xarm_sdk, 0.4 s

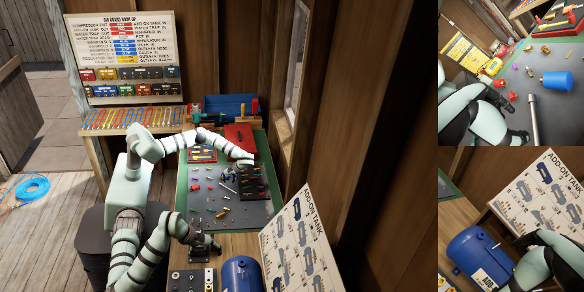R 387 -399 359, 0 0 -100, 100 0 0, 81, tips 13 -10 103, 18 89 104, 3 90 105. L 524 256 79, 1 2 -100, 98 -19 1, 21, tips 13 -16 105, 12 -63 105, 5 -36 62. Base. Camera 420 -1111 1359, 3 80 -60, 100 -6 -2
right.set_servo_cartesian([387.0, -399.3, 359.5, 180.0, -0.1, 90.0])
right.set_gripper_position(850)
right.move_thumb(12.7, -10.4, 103.3)
right.move_index(17.8, 89.0, 104.3)
right.move_middle(3.4, 89.7, 105.3)
left.set_servo_cartesian([523.8, 255.8, 79.2, 179.5, -1.2, 79.0])
left.set_gripper_position(220)
left.move_thumb(13.1, -16.0, 104.5)
left.move_index(12.4, -62.7, 105.5)
left.move_middle(5.1, -36.2, 62.2)
base.move(0.0, 0.0, 0.0)

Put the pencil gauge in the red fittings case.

right.set_servo_cartesian([387.2, -399.1, 359.4, 180.0, -0.1, 90.0])
right.move_thumb(12.6, -10.3, 103.3)
left.set_servo_cartesian([529.1, 249.7, 73.7, 179.9, -1.8, 113.4])
left.set_gripper_position(221)
left.move_thumb(13.1, -15.7, 104.5)
left.move_index(12.3, -62.3, 105.4)
left.move_middle(4.7, -36.5, 61.9)
base.move(0.1, -0.1, 0.0)
